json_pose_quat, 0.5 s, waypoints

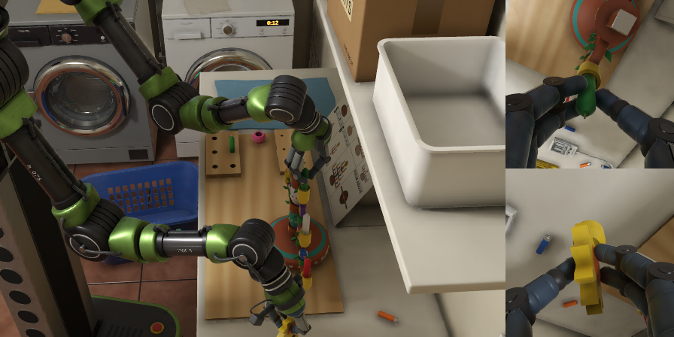R 653 -298 172, 9 13 -99, -82 58 0, 11, tips 0 -15 146, 12 12 146, -12 14 146. L 649 2 323, -4 -1 -100, 83 55 -4, 5, tips 0 12 145, 12 -11 146, -12 -10 146. Base. Camera 707 -1022 1233, -13 74 -66, 99 17 0
{"right": {"position": [0.653, -0.298, 0.172], "rotation": [0.072, -0.459, 0.885, 0.036], "gripper": 0.011, "thumb": [0.000, -0.015, 0.146], "index": [0.012, 0.012, 0.146], "middle": [-0.012, 0.014, 0.146]}, "left": {"position": [0.649, 0.002, 0.323], "rotation": [0.016, -0.475, -0.880, 0.016], "gripper": 0.005, "thumb": [0.000, 0.012, 0.145], "index": [0.012, -0.011, 0.146], "middle": [-0.012, -0.010, 0.146]}, "base": [0.000, 0.000, 0.000]}

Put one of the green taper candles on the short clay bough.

{"right": {"gripper": 0.000, "thumb": [0.000, 0.005, 0.137], "index": [0.012, -0.005, 0.139], "middle": [-0.012, -0.005, 0.136]}, "left": {"position": [0.649, 0.001, 0.323], "gripper": 0.011, "thumb": [0.000, 0.016, 0.145], "index": [0.012, -0.014, 0.146], "middle": [-0.012, -0.013, 0.146]}}
